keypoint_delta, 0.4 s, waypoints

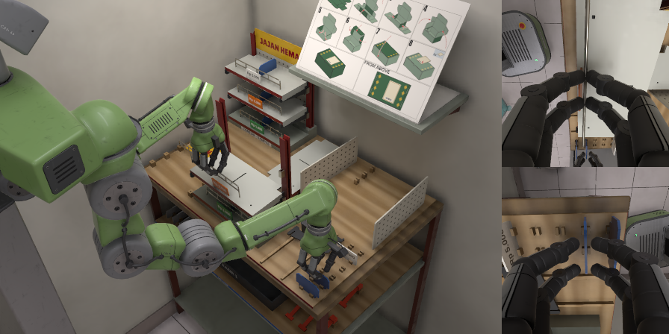R 104 1137 934, 0 100 0, -74 0 -67, 12, tips 19 -14 146, 18 14 146, -18 14 146, -18 -14 147. L -172 1000 1202, 5 100 5, 74 -7 67, 0, tips 19 7 146, 18 -7 146, -18 -8 146, -18 7 147. Base. Camera 2062, -4 64 77, 100 6 0

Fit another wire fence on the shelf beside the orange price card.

R500500500503500503496500497i500500500m500500500 L528515487502500501502501501t500491495i500515493m500514493r500485493 B500500500
